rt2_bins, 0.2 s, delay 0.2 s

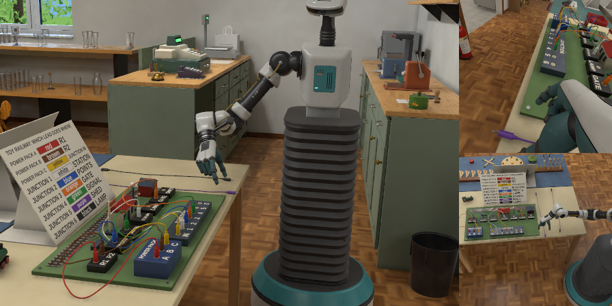R 527 -342 824, 5 42 -91, 99 -12 0, 54, tips 15 -1 126, 15 93 126, 7 43 74, -10 40 66, -21 39 59. Base. Camera 2334 17 1416, -95 -17 -26, -18 98 2

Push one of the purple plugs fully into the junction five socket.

0 127 132 124 128 128 130 144 128 131 123 128 123 121 128 128 128 128 128 128 128 128 128 128 128 128
